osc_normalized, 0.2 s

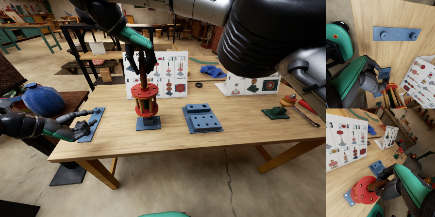R 557 34 1084, 0 1 -100, 38 -93 -1, 18, tips 15 31 124, 24 62 125, 6 65 125, -10 43 56, -22 42 51. L 478 240 932, 68 -72 -14, 9 -11 99, 18, tips 15 -24 125, 15 -70 126, 6 -43 74, -10 -40 66, -22 -39 59. Base. Head -5 32. Camera 170 -7 1249, 73 -7 -68, -9 -100 2

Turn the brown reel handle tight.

[0.003, -0.002, 0.000, -0.006, -0.003, 0.233, 0.59, -0.006, -0.026, 0.000, 0.000, 0.014, 0.000, 0.000, 0.020, 0.000, 0.000, 0.000, 0.000, 0.000, 0.000, 0.000, 0.000, 0.000, 0.000, 0.000, 0.000, 0.000, 0.63, 0.000, 0.000, 0.000, 0.000, 0.000, 0.000, 0.000, 0.000, 0.000, 0.000, 0.000, 0.000, 0.000, 0.000, 0.000, 0.000, 0.000, 0.000, 0.000, 0.000]
